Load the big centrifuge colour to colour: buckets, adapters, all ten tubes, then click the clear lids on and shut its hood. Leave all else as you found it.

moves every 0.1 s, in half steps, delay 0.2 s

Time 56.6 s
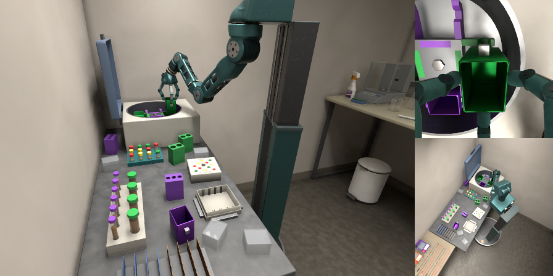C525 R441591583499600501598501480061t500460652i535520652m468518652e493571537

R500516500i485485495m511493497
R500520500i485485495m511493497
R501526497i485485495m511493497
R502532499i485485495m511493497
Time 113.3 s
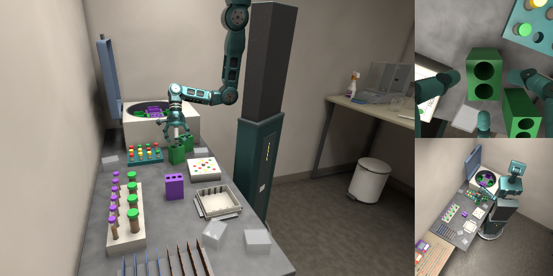C525 R461623500500600500486500599069t500457652i537521653m463521653e523569529

R500520500t500502500i497498500m503499500
R500512500t500504500i495497500m504497500
Rt500504500
Rt500504500i495497500m505497500
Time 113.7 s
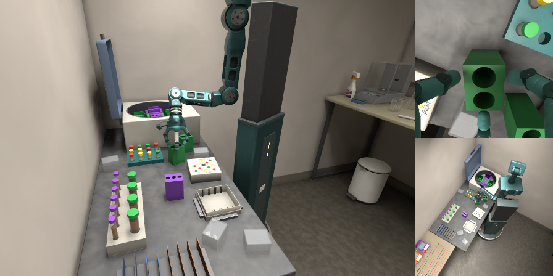C525 R461628500500600500486500599066t500458652i536521653m464521653e523569529

Rt500504500i495497500m505497500
Rt500501501i499500500m501499500
Rt500504499i493496498m506496498
Rt500510497i487492495m513493495
R500498500t500514496i482489493m517490494
R500488500
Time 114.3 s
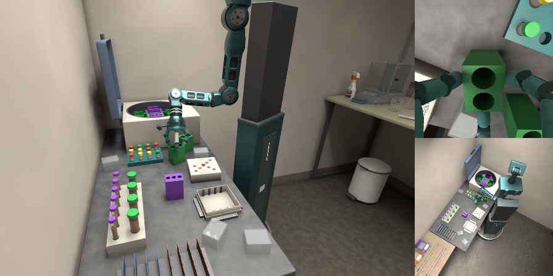C525 R461628501500600500486500599058t500462653i532518653m468518653e524569529

R500474500
R499454503
R498436505500504500500
R495418515500516500500
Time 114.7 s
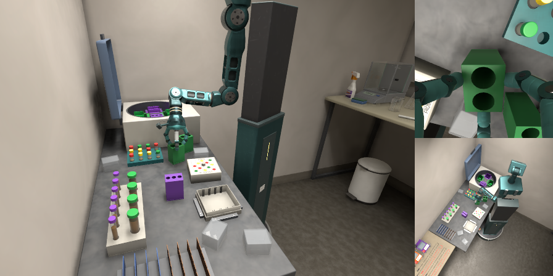C525 R461626501500600500486500599054t500464652i531518652m470517652e524569529

R492406529500528500500
R488396546500544500500
R484392558500556500500
R483396565500562500500
